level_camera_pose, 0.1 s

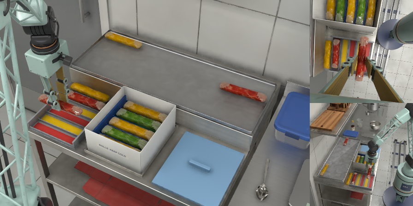R -342 1047 1111, 3 100 2, -48 3 -88, 34. Base. Camera 1209, 0 69 72, 100 0 0
R414762528503600502452503412034 B500500500

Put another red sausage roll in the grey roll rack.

R407762524500600500452500412033
